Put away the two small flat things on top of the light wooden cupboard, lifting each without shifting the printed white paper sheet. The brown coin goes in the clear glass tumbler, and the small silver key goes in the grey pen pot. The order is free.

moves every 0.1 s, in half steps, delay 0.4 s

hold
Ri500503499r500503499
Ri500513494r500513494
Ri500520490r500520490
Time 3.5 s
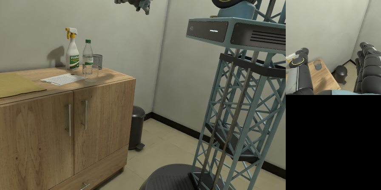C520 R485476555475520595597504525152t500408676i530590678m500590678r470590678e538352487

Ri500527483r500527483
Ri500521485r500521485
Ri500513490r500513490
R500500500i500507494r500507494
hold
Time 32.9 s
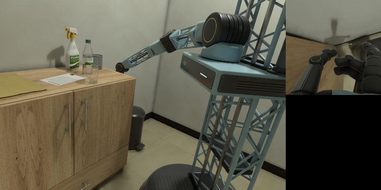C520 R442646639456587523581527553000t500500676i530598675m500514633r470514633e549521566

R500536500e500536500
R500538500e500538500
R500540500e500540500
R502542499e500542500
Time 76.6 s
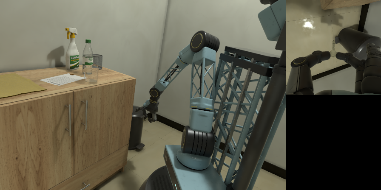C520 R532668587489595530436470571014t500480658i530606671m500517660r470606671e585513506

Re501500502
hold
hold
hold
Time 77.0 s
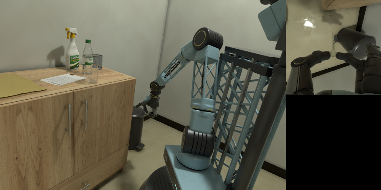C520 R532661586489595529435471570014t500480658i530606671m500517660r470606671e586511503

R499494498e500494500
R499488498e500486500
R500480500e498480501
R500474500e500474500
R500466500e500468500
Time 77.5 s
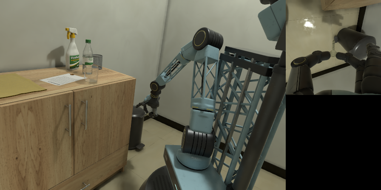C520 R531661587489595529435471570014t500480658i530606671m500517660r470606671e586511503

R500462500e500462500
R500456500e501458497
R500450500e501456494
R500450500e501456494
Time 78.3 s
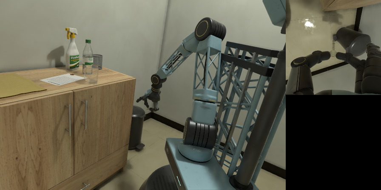C520 R531648587489595529435471570014t500480658i530606671m500517660r470606671e586498502

R500460500e500460500
R501460502e500460500
R500460500e500460500
R500460500e500460500
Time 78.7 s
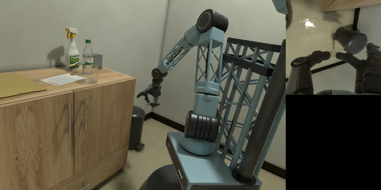C520 R531638587489595529435471570014t500480658i530606671m500517660r470606671e586489501

R500462500e501460502
R500458500e500458500
R500458500e500458500
R500460500e500458500
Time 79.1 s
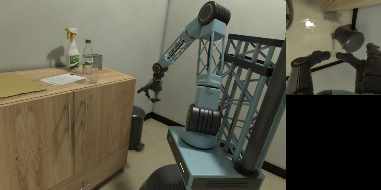C520 R531629587489595529435471570014t500480658i530606671m500517660r470606671e586480501

R500460500e500460500
R500460500e500460500
R500460500e500460500
R500460500e500460500
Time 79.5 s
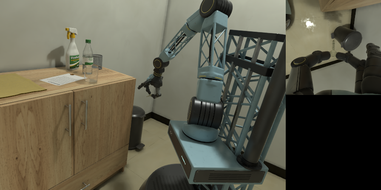C520 R531621587489595529435471570014t500480658i530606671m500517660r470606671e586472501

R500460500e500460500
R502460499e500460500
R500460500e500458500
R500460500e500458500
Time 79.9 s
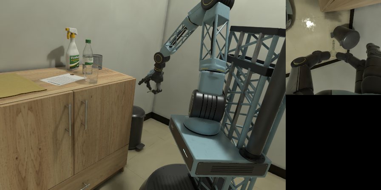C520 R531611587489595529435471570014t500480658i530606671m500517660r470606671e586461501

R500456500e502458499
R499458498e502458499
R500460500e500458500
R500460500e500458500
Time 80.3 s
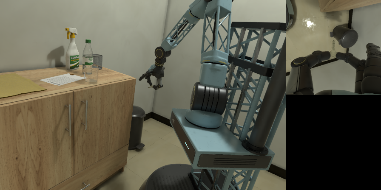C520 R531604587489595529435471570014t500480658i530606671m500517660r470606671e586454501

R500456500e502458499
R500458500e500458500
R500460500e498458501
R500458500e500458500
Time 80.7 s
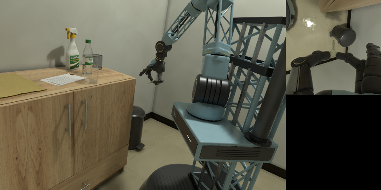C520 R531595587489595529435471570014t500480658i530606671m500517660r470606671e586446501

R500458500e502458499
R500460500e500460500
R500460500e500460500
R500460500e500460500
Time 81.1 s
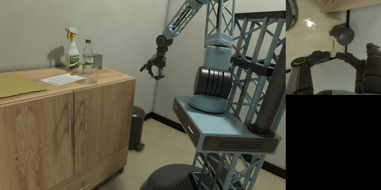C520 R531586587489595529435471570014t500480658i530606671m500517660r470606671e586437502

R500458500e500458500
R500458500e500458500
R500460500e500458500
R500462500e499460503
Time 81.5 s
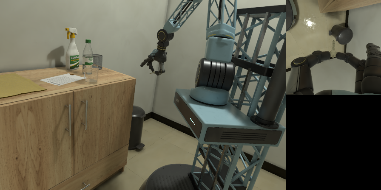C520 R531577587489595529435471570014t500480658i530606671m500517660r470606671e586428501

R500466500e499460506
R499472498e497464507
R499480498e498474504
R500486500e500484500
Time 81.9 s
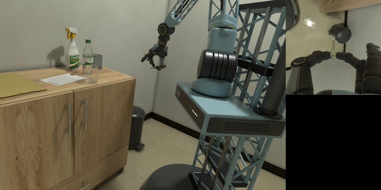C520 R531568587489595529435471570014t500480658i530606671m500517660r470606671e586419502

R502490499e501492497
Re501496497
R500498500
hold
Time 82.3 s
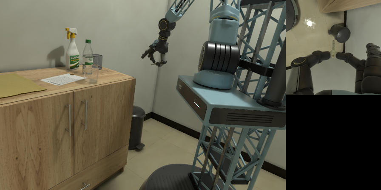C520 R531562587489595529435471570014t500480658i530606671m500517660r470606671e586412503

hold
R497498499
R484494501
R471490503e475498495
R458486506501498502500e464496493
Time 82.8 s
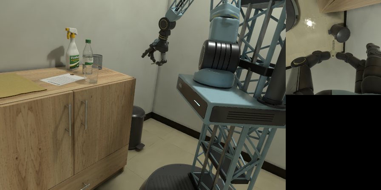C520 R531561587489595529435471570014t500480658i530606671m500517660r470606671e586411503

R448480505501496502500e468498495
R441476508501494502500e476500499
R433474508501492502500e480504506
R423472510501490502500e482506509
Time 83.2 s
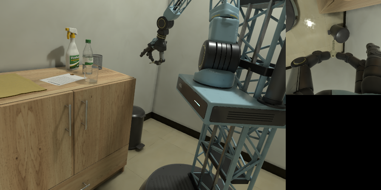C520 R527560587489595529435471570014t500480658i530606671m500517660r470606671e583411502

R416468510502490503500e480508513
R411466511502490503500e478508514
R410466512501488502500e476510518
R408468513503486501500e475514521
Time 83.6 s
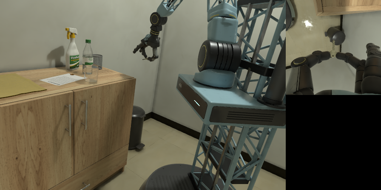C520 R514555589486595529432470567014t500480658i530606671m500517660r470606671e577411502

R408468513504486502500
R407468511504486502500
R408470513504486502500
R405476512503486501500
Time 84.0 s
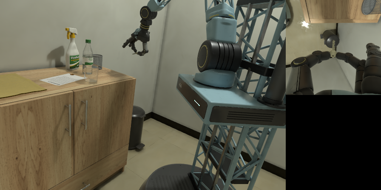C520 R495548591483594528427469560014t500480658i530606671m500517660r470606671e573413506

R405480512503486501500
R403484513504486502500e463530534
R403488513504486502500e461532535
R405496512504488502500e455536534
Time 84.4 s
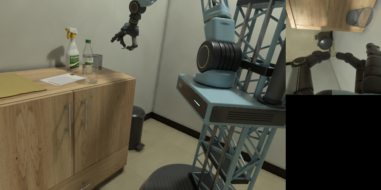C520 R475542594479594529421467552014t500480658i530606671m500517660r470606671e566416510

R405502512504490502500e452538532
R414512511504490502500
R424520512505492504500
R436528509502494503500
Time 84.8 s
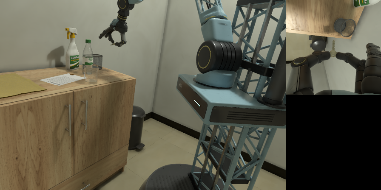C520 R454539597476593528416466543014t500480658i530606671m500517660r470606671e558423518

R449530507502494503500
R466536506
R481534503501498502500
R491520501
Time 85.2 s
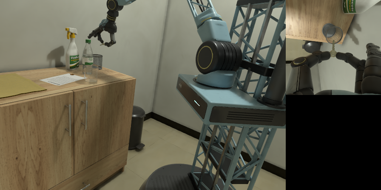C520 R436542599473592528414464537014t500480658i530606671m500517660r470606671e547431524

hold
hold
hold
R499516498
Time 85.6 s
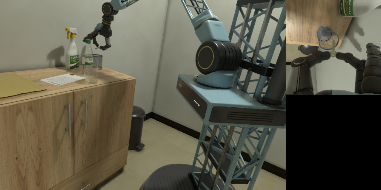C520 R429549600472592528414463534014t500480658i530606671m500517660r470606671e540437528

R496532498
R496536498e494516513
R499530498e496512512
R502524499e496508508
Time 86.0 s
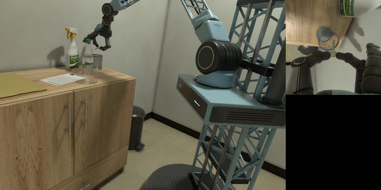C520 R429549600472592528414463534014t500480658i530606671m500517660r470606671e540438528

R499518498e495506503
Re498504501
R502500499
hold
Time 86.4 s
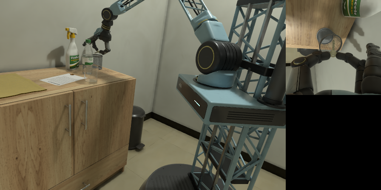C520 R429557600472592528414463535014t500480658i530606671m500517660r470606671e539440530

R500500500
Rt500502499i500501499m500496498
Rt500501500i500500499m500499500
Rt500499500i500500501m500501500
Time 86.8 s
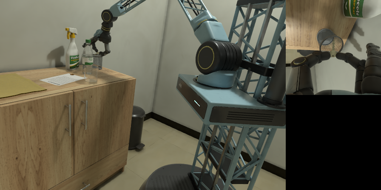C520 R429558600472592528414463534014t500480658i530606671m500517660r470606671e538441531

hold
Rt500498500m500502500
Rt500496500i500507495m500504500r500508495
Rt500497500i500512491r500513491
Ri500513490r500514490
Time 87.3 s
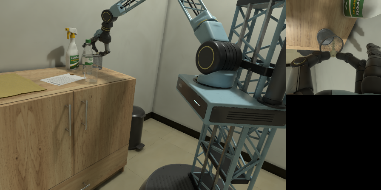C520 R429558600472592528414463534015t500479658i530607671m500518660r470606671e538441531

Ri500510492r500510492
Ri500507494r500506495
Rr500504497
hold
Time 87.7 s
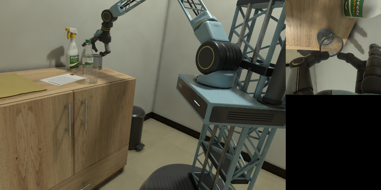C520 R429558600472592528414463534022t500476658i530615665m500521660r470615665e538441531

Ri500501499r500501499
Ri500501499
hold
hold
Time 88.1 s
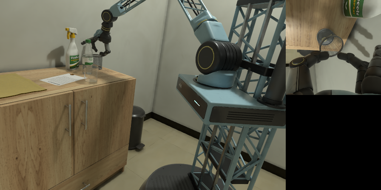C520 R429558600472592528414463534023t500476658i530624657m500522660r470624658e538441531

Re510508512
Re521514525
Re525518531
Re526522533
R500502500e526524533
Re526526533
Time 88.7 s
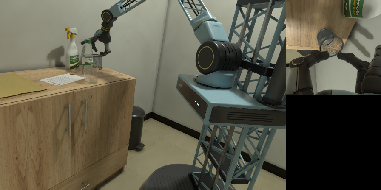C520 R428558600472592528414463534023t500476658i530625657m500522660r470624657e539442532

Re526528533
Re526530533
Re526532533
R499498498e524530530
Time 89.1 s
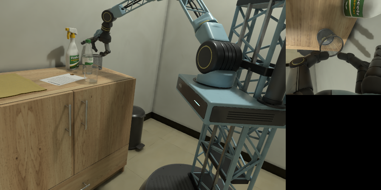C520 R428558600472592528414463534023t500476658i530625657m500522660r470624657e546447540

R500492500e515516516
R502480499
R509466496
R518456491
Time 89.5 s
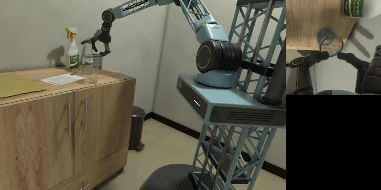C520 R429558600472592528414463534023t500476658i530625657m500522660r470624657e550452545

R529450483499498498500
R537446473498498497500e537462480
R543444460498498497500e544456476
R542442448498498497500e546450468
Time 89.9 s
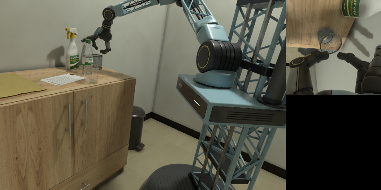C520 R430553599472592528414463534023t500476658i530625657m500522660r470624657e553452546

R540442430498496497500e543444457
R535446415496496498500e539444453
R524454402495496496500e529448452
R510466395493494497500e516456456
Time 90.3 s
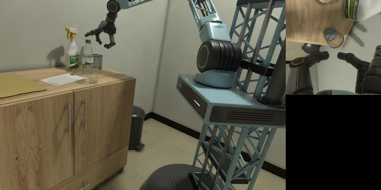C520 R438542593472592527413464533023t500476658i530625657m500522660r470624657e561444542

R492482390494494499500e504468462
R481494391494494499500e490478471
R466510393493494500500e475488480
R454524401494494502500e460498490
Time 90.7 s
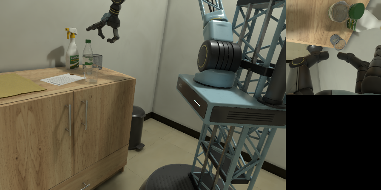C520 R444531574473593525411466531023t500476658i530625657m500522660r470624657e569431532

R443540413496494501500e448510501
R436550425497494502500e437520510
R430564441497494502500
R430572455497494502500
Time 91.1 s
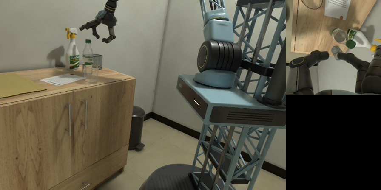C520 R438532549471594520410467528023t500476658i530625657m500522660r470624657e565425524

R429580472498494497500
R433584489499496491500e408568527
R437584503500496481500e402582529
R446580512498498475500e400588523
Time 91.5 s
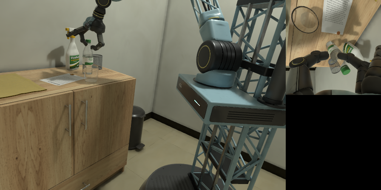C520 R426543536470594517409467525023t500476658i530625657m500522660r470624657e554429525

R454572518500500474500e406582514
R464564519499500477500
R474556519500498481500
R480550518500500486500
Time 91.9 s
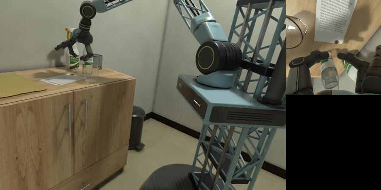C520 R412561535480597514405477523023t500476658i530625657m500522660r470624657e534444531

R489540512501500490500e468550509
R493530507501500494500e484540513
R499516506
R498504501
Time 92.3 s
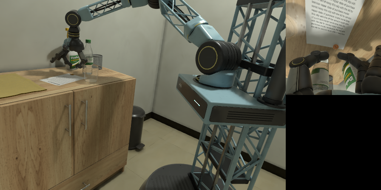C520 R405575539498599513403495523023t500476658i530625657m500522660r470624657e514463533

hold
hold
hold
R499504498497500499500
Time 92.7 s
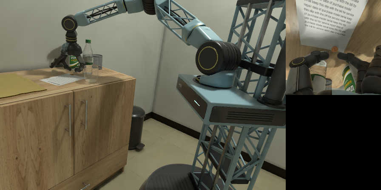C520 R404580540500599513403497523023t500476658i530625657m500522660r470624657e511468535

R497510499
R496512501497500499500
R496510498497500499500
R496510498496500501500
R496512501
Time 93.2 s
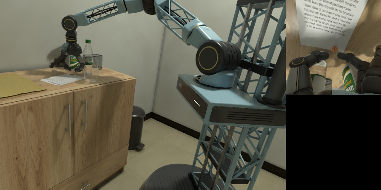C520 R404580540500599512403497523023t500476658i530625657m500522660r470624657e511469535

R498510501498500501500
R499510498
R499508498
R498506501
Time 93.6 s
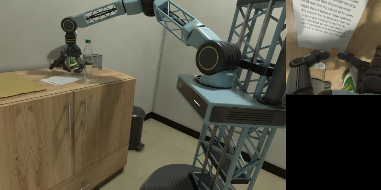C520 R403582540500600510403498523023t500476658i530625657m500522660r470624657e510471535

hold
R500502500
hold
R500504500
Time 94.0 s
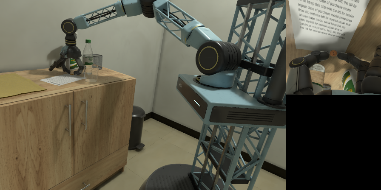C520 R402585540500600509403498523023t500476658i530625657m500522660r470624657e510473536

R500504500
hold
R500500500
hold
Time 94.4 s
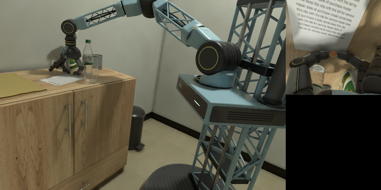C520 R402585540500600509403498523023t500476658i530625657m500522660r470624657e509473536

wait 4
R502498499
Rt500501500
hold
hold
Rt500503500m500496500
Rt500505500m500495500
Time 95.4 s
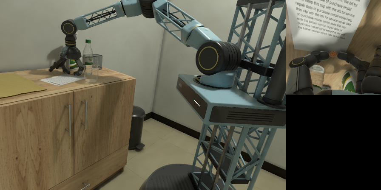C520 R402586540500600509403498523023t500476658i530625657m500522660r470624657e510473536

Rm500495500
Rt500504500m500496500
Rt500499499i500498502m500497498r500498501
Rt500499499i500495504r500496504
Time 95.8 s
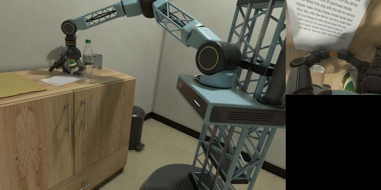C520 R402586540500600509403498523021t500477658i530625657m500521660r470624657e510473536

R500496500i500495505r500495504
R499488498i500495504r500495504
R499486498
R500492500t500502499r500498502
